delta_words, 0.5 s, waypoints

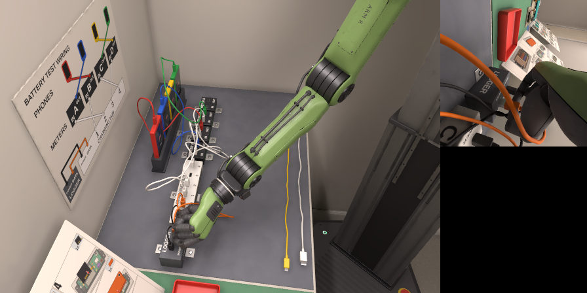R -113 755 442, -88 46 3, -4 -1 -100, 3, tips 16 33 107, 18 58 109, 7 45 62, -10 43 55. Base. Camera 824, 0 73 69, 100 0 0

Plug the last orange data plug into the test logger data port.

R down 3 away 1 tipaway 0 close 3t503518490i504482488m500500501r500499501
